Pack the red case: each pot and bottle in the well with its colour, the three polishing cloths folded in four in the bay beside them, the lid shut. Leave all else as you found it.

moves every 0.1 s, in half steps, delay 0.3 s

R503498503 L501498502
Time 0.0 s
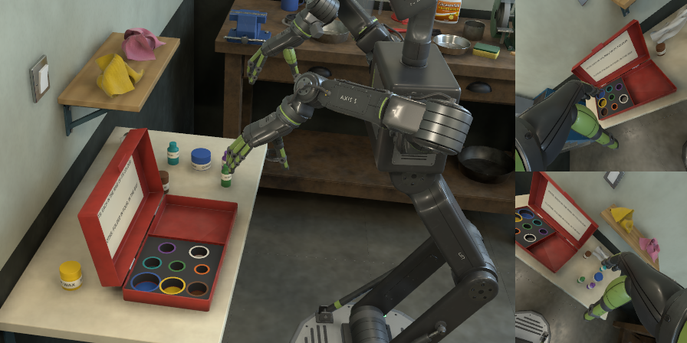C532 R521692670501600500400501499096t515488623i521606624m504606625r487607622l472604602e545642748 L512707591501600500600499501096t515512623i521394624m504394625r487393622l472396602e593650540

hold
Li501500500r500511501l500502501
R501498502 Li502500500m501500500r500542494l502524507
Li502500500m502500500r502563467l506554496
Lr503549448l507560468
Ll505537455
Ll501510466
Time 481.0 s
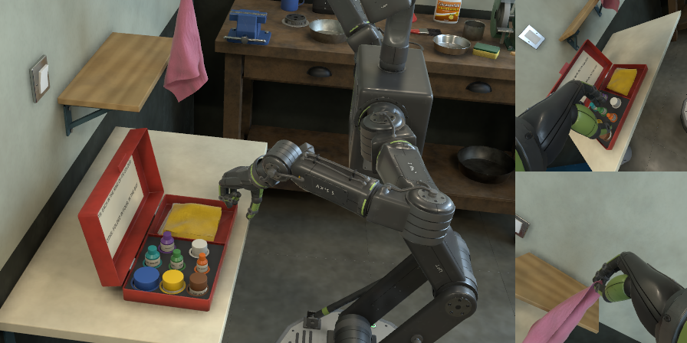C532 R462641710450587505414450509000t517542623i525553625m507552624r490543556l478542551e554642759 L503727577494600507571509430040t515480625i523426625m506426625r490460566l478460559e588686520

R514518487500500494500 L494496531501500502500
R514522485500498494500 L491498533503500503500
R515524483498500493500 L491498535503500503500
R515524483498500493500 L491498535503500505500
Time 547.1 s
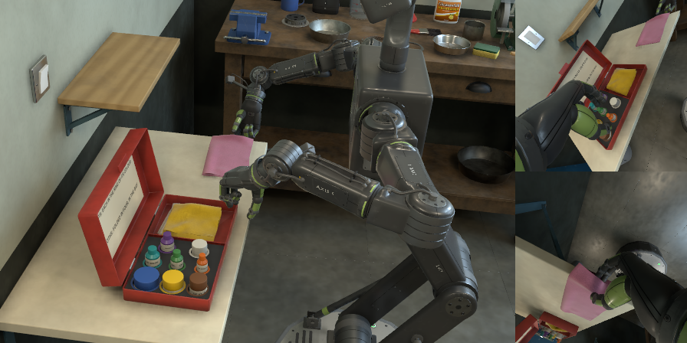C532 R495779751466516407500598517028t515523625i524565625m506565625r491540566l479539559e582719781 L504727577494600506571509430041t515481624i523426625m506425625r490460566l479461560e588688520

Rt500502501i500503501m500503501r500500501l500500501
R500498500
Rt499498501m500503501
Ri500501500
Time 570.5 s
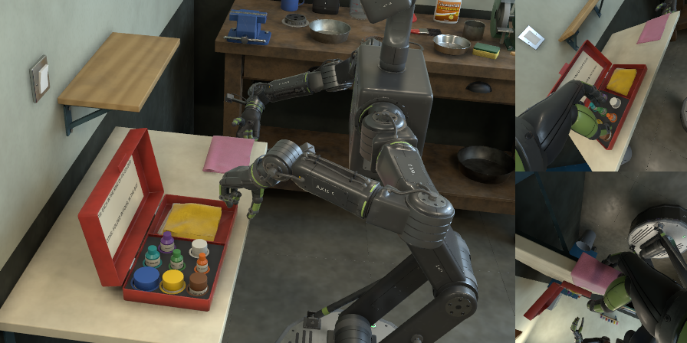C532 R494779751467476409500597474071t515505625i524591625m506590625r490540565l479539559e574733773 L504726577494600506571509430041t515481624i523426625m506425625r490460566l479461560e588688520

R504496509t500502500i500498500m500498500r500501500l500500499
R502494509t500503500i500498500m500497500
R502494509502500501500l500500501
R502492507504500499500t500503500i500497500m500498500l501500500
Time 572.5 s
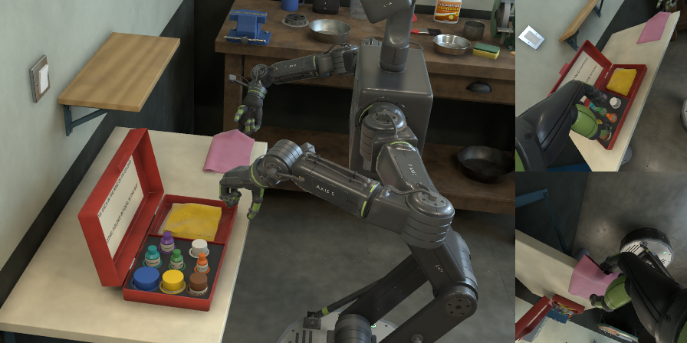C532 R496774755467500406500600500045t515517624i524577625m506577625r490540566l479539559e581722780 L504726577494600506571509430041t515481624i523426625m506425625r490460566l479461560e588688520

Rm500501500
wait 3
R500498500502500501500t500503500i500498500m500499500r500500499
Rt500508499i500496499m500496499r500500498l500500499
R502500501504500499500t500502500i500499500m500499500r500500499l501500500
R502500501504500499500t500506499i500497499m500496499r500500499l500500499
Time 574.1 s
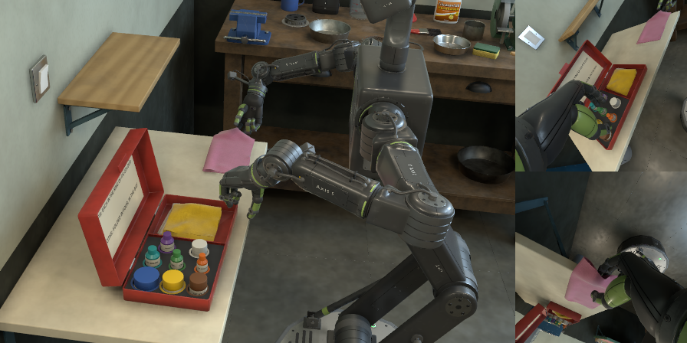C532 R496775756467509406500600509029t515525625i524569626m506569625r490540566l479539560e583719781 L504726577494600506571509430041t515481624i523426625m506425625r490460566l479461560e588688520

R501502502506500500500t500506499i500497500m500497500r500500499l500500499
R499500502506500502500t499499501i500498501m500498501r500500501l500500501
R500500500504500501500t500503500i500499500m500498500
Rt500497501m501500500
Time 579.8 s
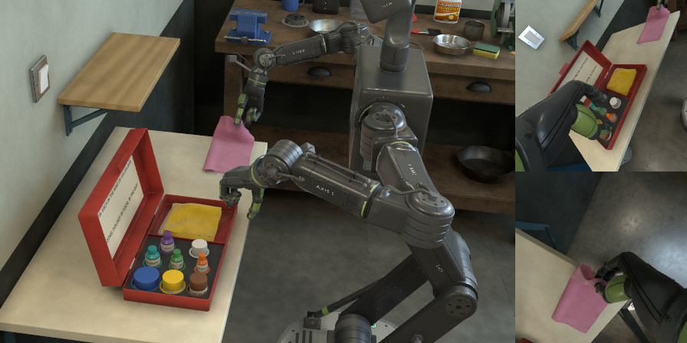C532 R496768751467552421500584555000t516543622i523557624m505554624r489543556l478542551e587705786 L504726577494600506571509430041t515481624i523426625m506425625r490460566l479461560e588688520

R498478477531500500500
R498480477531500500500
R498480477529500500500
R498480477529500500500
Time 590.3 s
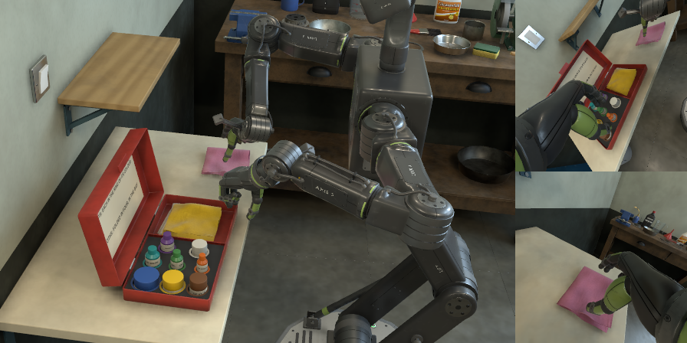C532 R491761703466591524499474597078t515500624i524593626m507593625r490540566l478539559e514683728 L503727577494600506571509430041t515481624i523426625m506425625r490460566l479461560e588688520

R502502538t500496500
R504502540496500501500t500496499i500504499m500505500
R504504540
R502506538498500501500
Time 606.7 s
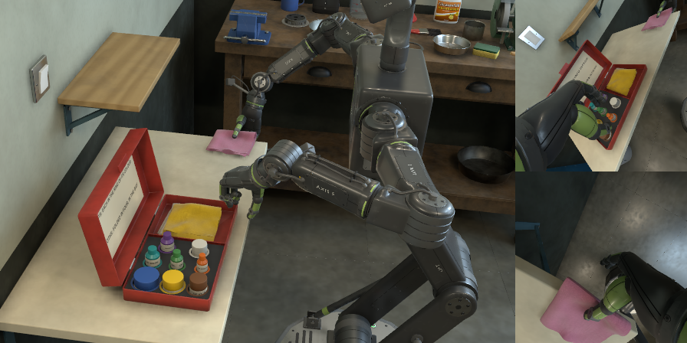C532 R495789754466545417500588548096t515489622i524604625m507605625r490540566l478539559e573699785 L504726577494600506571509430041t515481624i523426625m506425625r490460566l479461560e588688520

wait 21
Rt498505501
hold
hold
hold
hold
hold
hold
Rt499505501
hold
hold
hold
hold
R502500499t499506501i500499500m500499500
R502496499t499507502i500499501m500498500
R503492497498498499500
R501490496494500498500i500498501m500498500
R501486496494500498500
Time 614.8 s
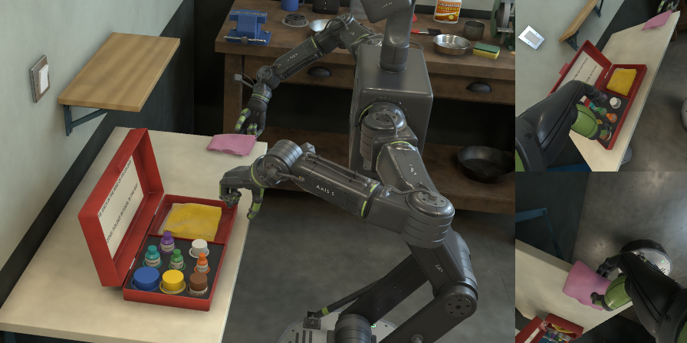C532 R497778751459517410501598518036t515521624i524572626m506572625r490540566l478539560e579700786 L504726577494600506571509430041t515481624i523426625m506425625r490460566l479461560e588688520

Rt500502500i500498500m500499500r500500499l501500500
Rt500508499i499496499m500496499r500500498l500500499
Rt500499501i499500500m500501501r500500501l500500501
Rt500505500i500497500m500498500r500500499l500500499
Rt500499500i501500500m500500501r500500501l500500501
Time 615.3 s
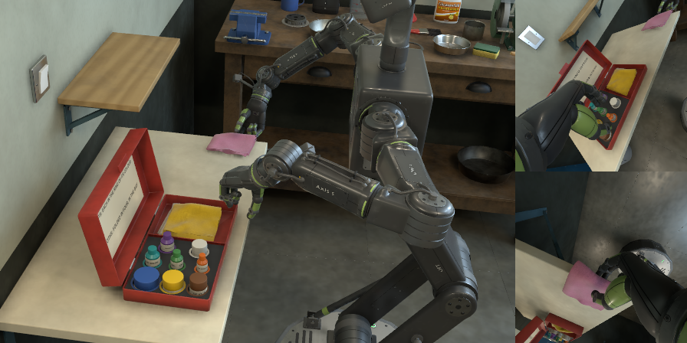C532 R497778751459517410501598518030t515525624i524569625m506570625r490540565l479539559e579700786 L504726577494600506571509430041t515481624i523426625m506425625r490460566l479461560e588688520

Rt501507498i500496499m500496499r500500499l500500499
Rt500499500i500500501m500500501r500500501l500500501
Rt500505500i500498500m500498500r500500499l501500499
Rt499495501i500502500m500501500r500500501l501500501
Rt500503500i500497499m500496499r500500499l501500500
Rt500499501i500499500m500497500r500500501l500500501
Rt500504500i500498500m500498500r499500500l500501500
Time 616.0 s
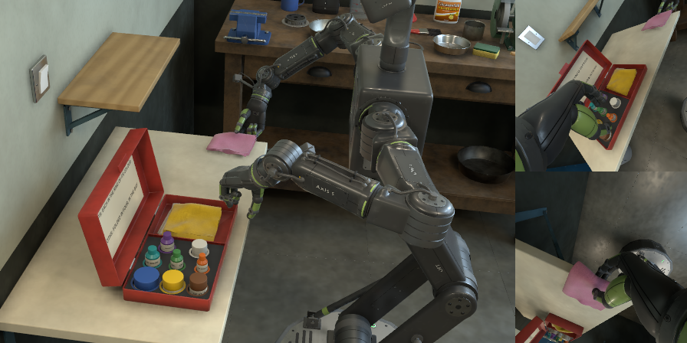C532 R497778751459517410501598518020t515531623i524565625m506567625r490540565l479539559e579700786 L504726577494600506571509430041t515481624i523426625m506425625r490460566l479461560e588688520

Rt501510497i499495499m500496498r500500498l500500498
Rt501514496i499493499m500494498r500500497
Rt501513496i499494498m500494498r500500497l501500497
Ri500495499r500500497
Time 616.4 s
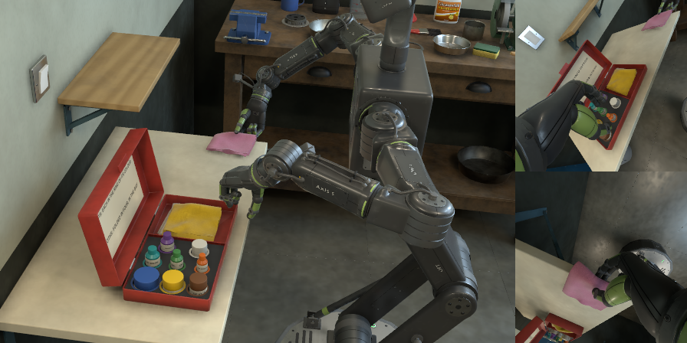C532 R497778751459517410501598518017t515532624i524564625m506565625r490540566l479539559e579700786 L504726577494600506571509430041t515481624i523426625m506425625r490460566l479461560e588688520

Rt500507498i500496499m499497499r500500497l501501498
Rr500500497l500500498
Rt500507498i499495499m500496500r500500497l500500498
Rt501508497m500496499l500500498
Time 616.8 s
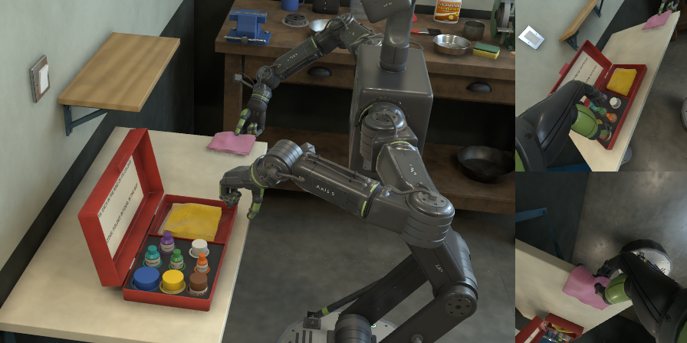C532 R497778751459517410501598518003t516541621i523559624m506559623r490540562l479539556e579700786 L504726577494600506571509430041t515481624i523426625m506425625r490460566l479461560e588688520

Ri499495499m500496499r500501498l500501498
Rt501509497i500494499m500496499r500501498l500501498
Ri500494498
Rt501510497m500496499r500501499l500501499
Rt501511496i499494498m500495498
Rr499502499
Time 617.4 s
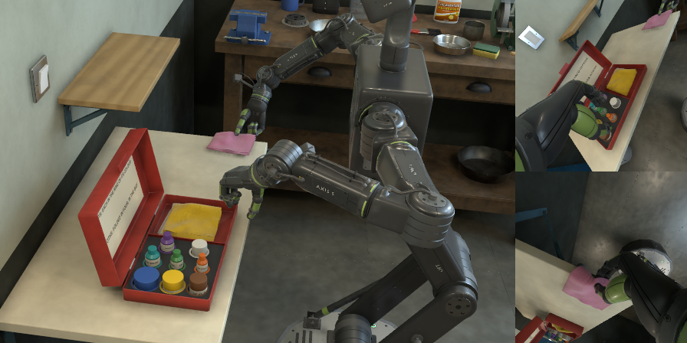C532 R497778751459517410501598518002t516541622i523558625m506557623r490541558l478540552e579700786 L504726577494600506571509430041t515481624i523426625m506425625r490460566l479461560e588688520

hold
Rt500511496
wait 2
Ri499493498m499495498
hold
Rt500512496
hold
Rm500494498
hold
Rt501513495i498492497
R500494500
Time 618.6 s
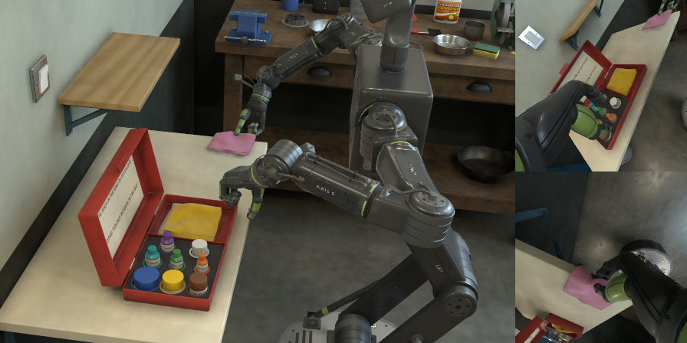C532 R497778751459517410501598518001t516541623i524557625m506557624r490543556l478541551e579700786 L504726577494600506571509430041t515481624i523426625m506425625r490460566l479461560e588688520

R500490500
R501486498
R501482498
R500480500
R501476498
R501474496
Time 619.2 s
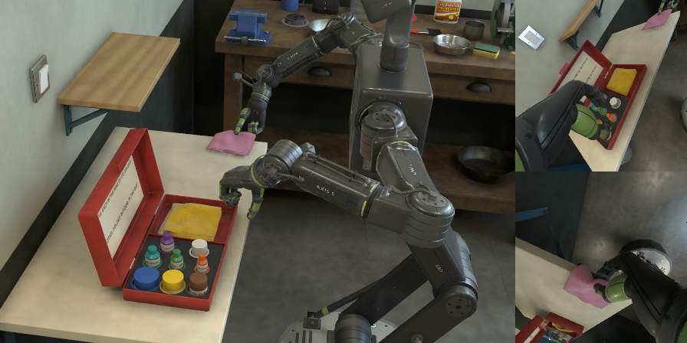C532 R497777751459517410501598518001t516541623i523557625m506556624r490543556l478541551e579699786 L504726577494600506571509430041t515481624i523426625m506425625r490460566l479461560e588688520

R500470494504500501500
R500468492506500500500
R499464489508498500500
R498462485511498499500
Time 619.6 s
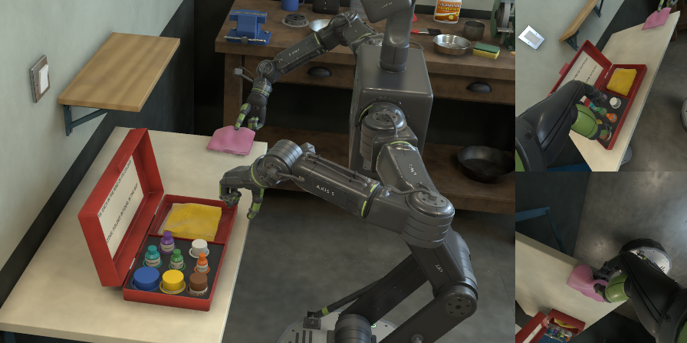C532 R497773751459517411501598518001t516541623i523557625m506556624r490543556l478541551e581698786 L504726577494600506571509430041t515481624i523426625m506425625r490460566l479461560e588688520

R498460483513500499500
R498460483511500499500
R498460483511498499500
R498460479511498499500
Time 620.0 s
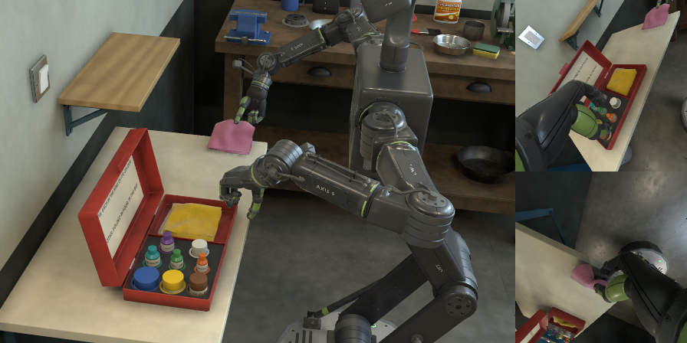C532 R497765749459522411502597524001t516541623i523557625m506556624r490543556l478541551e584695787 L504726577494600506571509430041t515481624i523426625m506425625r490460566l479461560e588688520

R497462472510498501500
R497464466510498501500
R496464460511498499500
R496464455511500499500
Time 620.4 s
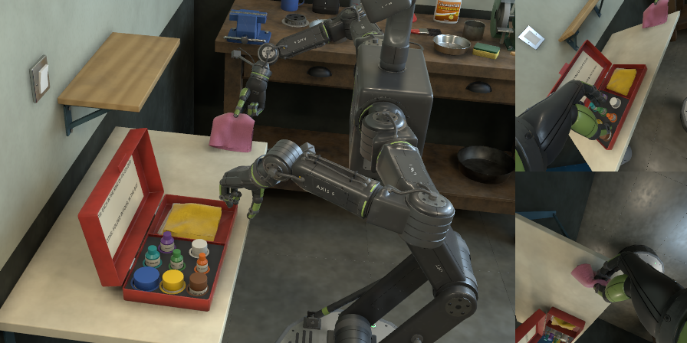C532 R496757745460530413502595532001t516541623i523557625m506556624r490543556l478541551e587693787 L504726577494600506571509430041t515481624i523426625m506425625r490460566l479461560e588688520

R494466453510500501500
R494466453510498501500e477490500
R496468453509498498500e474486497 Le499494502
R495468451509498498500
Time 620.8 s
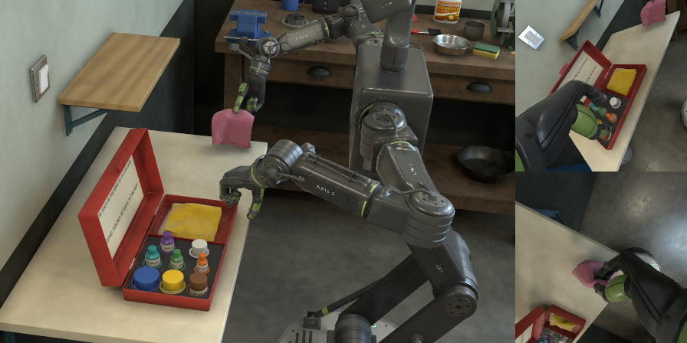C532 R496751738461537415502592539001t516541623i523557625m506556624r490543556l478541551e586692787 L504726577494600506571509430041t515481624i523426625m506425625r490460566l479461560e588688520

R493472448508500500500
R492474444506500500500
R493478440504500501500
R491484435e449488488 Le499500502
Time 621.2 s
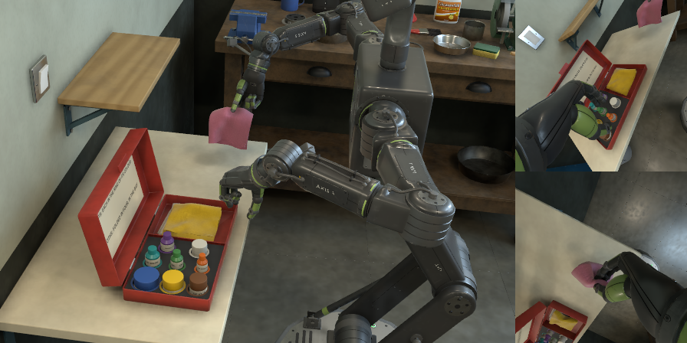C532 R495744728462543418502589545001t516541623i523557625m506556624r490543556l478541551e580690787 L504726577494600506571509430041t515481624i523426625m506425625r490460566l479461560e588687520

R489490433e443486482
R489490433
R492492431
R490490431
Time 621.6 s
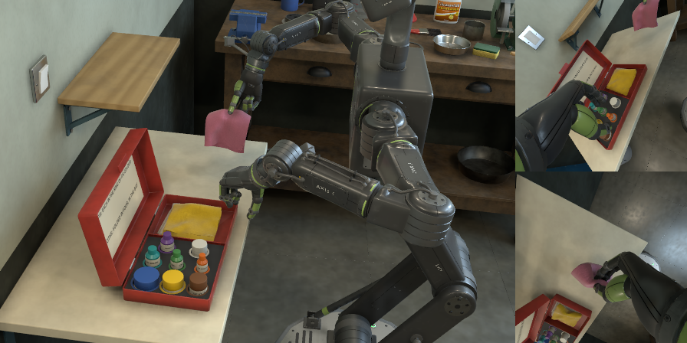C532 R493740714462546420502587549001t516541623i523557625m506556624r490543556l478541551e571688785 L504726577494600506571509430041t515481624i523426625m506425625r490460566l479461560e588687520

R490492431
R490490431
R492492431e441486465
R492492431
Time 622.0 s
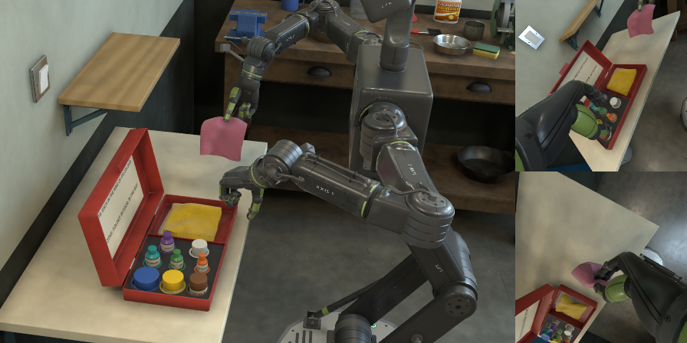C532 R490738699462547420502587550001t516541623i523557625m506556624r490543556l478541551e558686780 L503726577494600506571509430041t515481624i523426625m506425625r490460566l479461560e588688520

R491490433
R489488433
R491490433
R492492431
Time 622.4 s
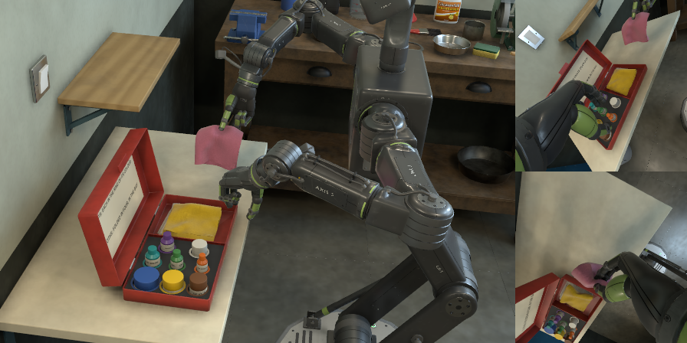C532 R488737684462547420502587550001t516541623i523557625m506556624r490543556l478541551e545684772 L503727577494600506571509430041t515481624i523426625m506425625r490460566l479461560e588689520

R492492431
R492490431e452486439
R493490434
R491490435
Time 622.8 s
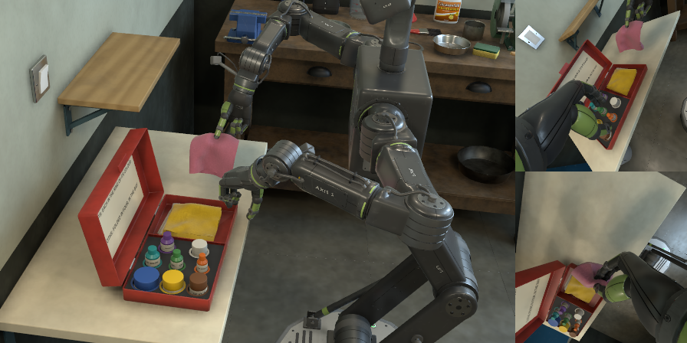C532 R486735669462547420502587550001t516541623i523557625m506556624r490543556l478541551e533683762 L503727577494600506571509430041t515481624i523426625m506425625r490460566l479461560e588689520

R490492437
R491494440
R490496445
R489498449
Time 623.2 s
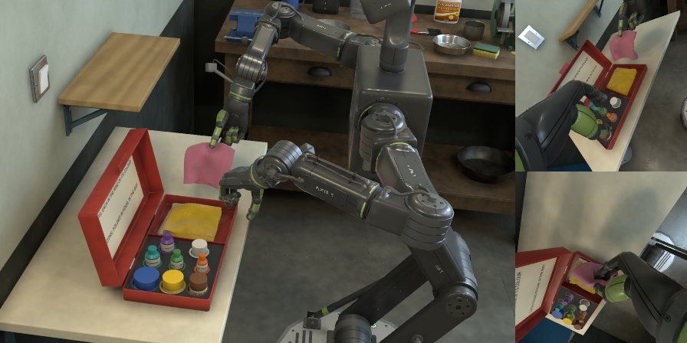C532 R483734654462547420503587550001t516541623i523557625m506556624r490543556l478541551e524681749 L503727577494600506571509430041t515481624i523426625m506425625r490460566l479461560e588689520

R490500452
R490500454
R490500454
R490500454
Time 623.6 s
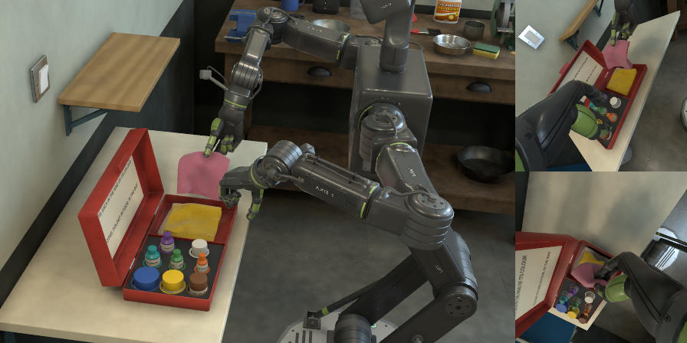C532 R480733641462547420502587550001t516541623i523557625m506556624r490543556l478541551e518681738 L503727577494600506571509430041t515481624i523426625m506425625r490460566l479461560e588689520

R490500454e487494447
R489500456e489498449
R487498455e491500450
R488500453e491508448
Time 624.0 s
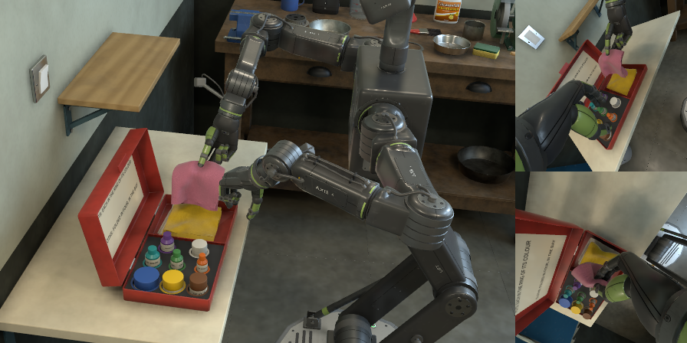C532 R478734631462547420502587550001t516541623i523557625m506556624r490543556l478541551e514682727 L503727577494600506571509430041t515481624i523426625m506425625r490460566l479461560e588689520

R489500456e494508453
R492500462e496506455
R495498472
R499498481
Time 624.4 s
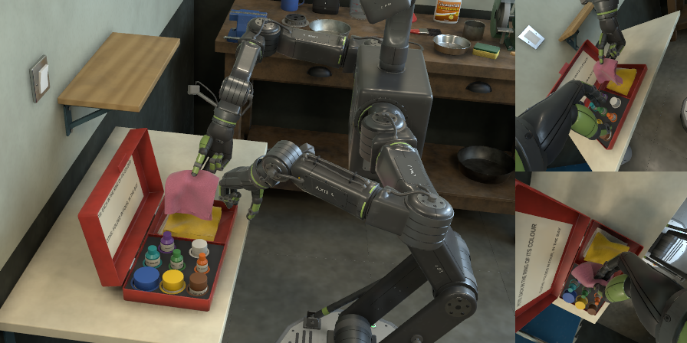C532 R475734620462547420502587550001t516541623i523557625m506556624r490543556l478541551e512682717 L503727577494600506571509430041t515481624i523426625m506425625r490460566l479461560e588688520

R500498492
R501498498
hold
hold
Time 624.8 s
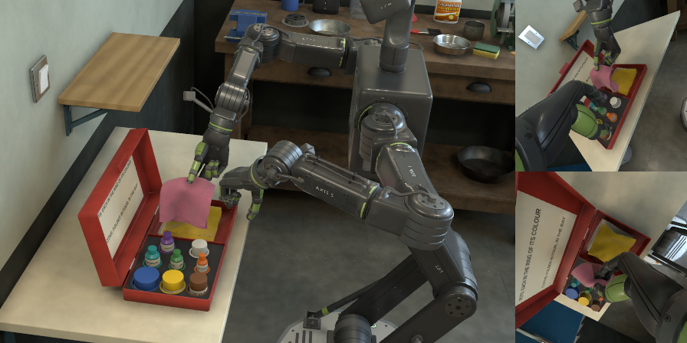C532 R473735613462547420502587550001t516541623i523557625m506556624r490543556l478541551e512682710 L503727577494600506571509430041t515481624i523426625m506425625r490460566l479461560e588688520

hold
hold
R503498503
R505498505
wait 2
R501496502
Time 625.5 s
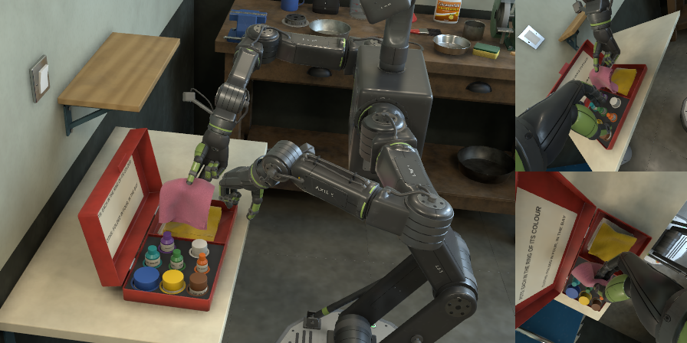C532 R473735613462547420502587550001t516541623i523557625m506556624r490543556l478541551e512683709 L503727577494600506571509430041t515481624i523426625m506425625r490460566l479461560e588688520

hold
hold
hold
hold
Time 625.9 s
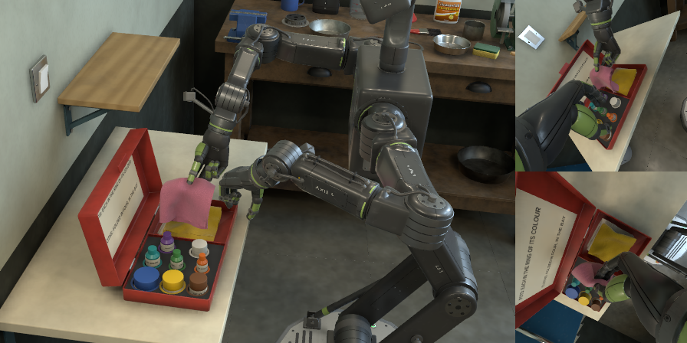C532 R473735613462547420502587550001t516541623i523557625m506556624r490543556l478541551e512683710 L503727577494600506571509430041t515481624i523426625m506425625r490460566l479461560e588688520

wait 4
R502500501
R502504501
R504508501
R503512503
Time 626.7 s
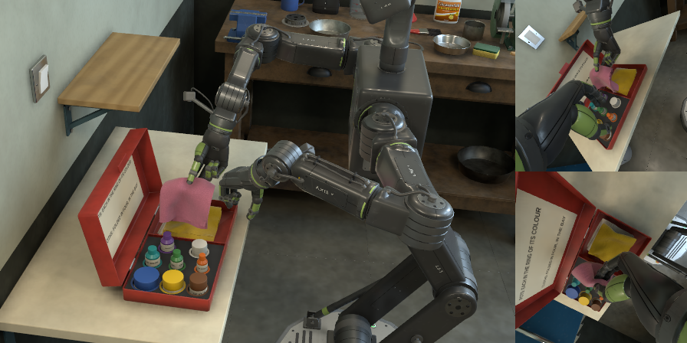C532 R473735613462547420502587550001t516541623i523557625m506556624r490543556l478541551e512683710 L503727577494600506571509430041t515481624i523426625m506425625r490460566l479461560e588688520

R503516503
R501518502
R502518501
R502520501
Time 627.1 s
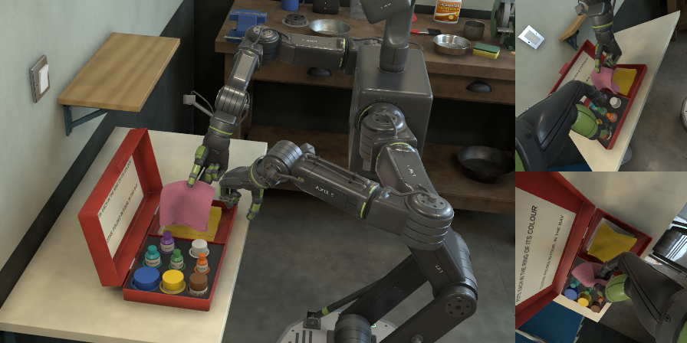C532 R473737613462547420502587550001t516541623i523557625m506556624r490543556l478541551e512684709 L503727577494600506571509430041t515481624i523426625m506425625r490460566l479461560e588688520

R503520503
R503518503502500501500
R503516505
R503516505
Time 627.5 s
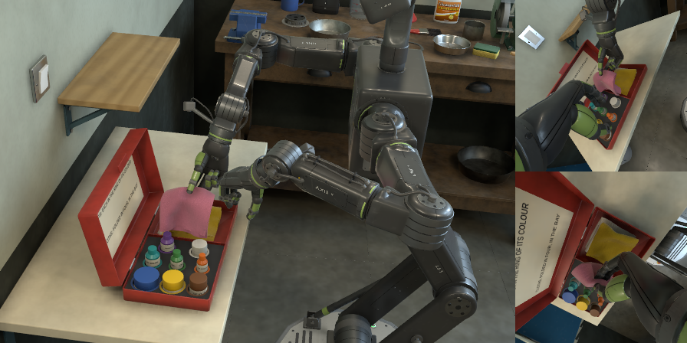C532 R473742613462547420502587550001t516541623i523557625m506556624r490543556l478541551e512686709 L503727577494600506571509430041t515481624i523426625m506425625r490460566l479461560e588688520

R502514507502500501500
R504512509
R503510511502500499500
R503508511502500499500
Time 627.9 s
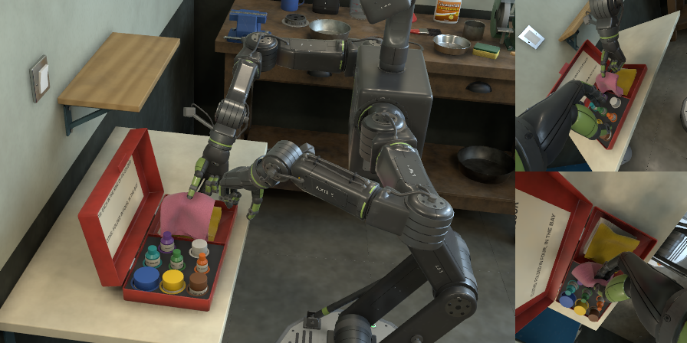C532 R473746614462548421502586551001t516541623i523557625m506556624r490543556l478541551e511688709 L503727577494600506571509430041t515481624i523426625m506425625r490460566l479461560e588688520

R503504513504500501500
R504504516
R505504518504500501500
R505504518504500499500
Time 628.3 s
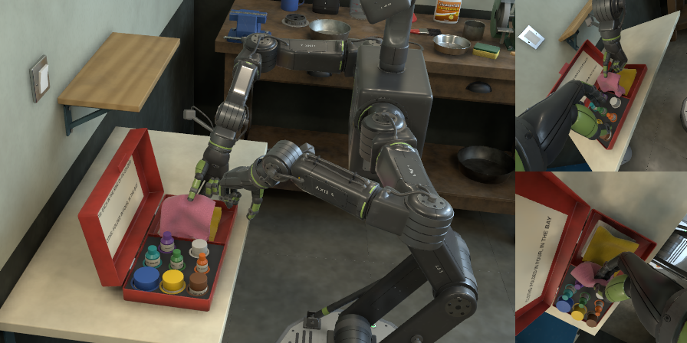C532 R473748615462549421503585552001t516541623i523557625m506556624r490543556l478541551e511689709 L503727577494600506571509430041t515481624i523426625m506425625r490460566l479461560e588688520

R504504516504500499500
R504504516504500499500
R504506518506500500500
R504506518506500500500
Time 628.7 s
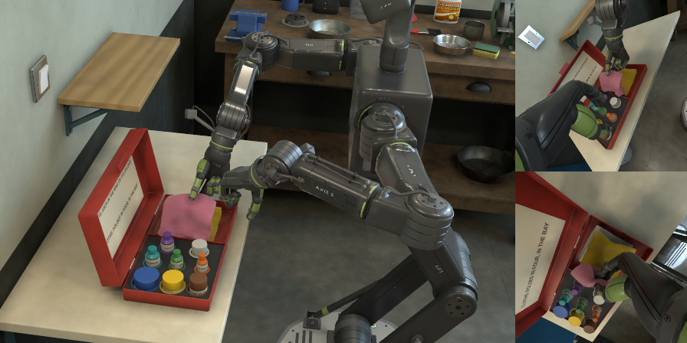C532 R474750619462551423502584555001t516541623i523557625m506556624r490543556l478541551e511689711 L503727577494600506571509430041t515481624i523426625m506425625r490460566l479461560e588688520

R504506516504500499500
R505504514504500499500
R504502509
R502500507502500501500
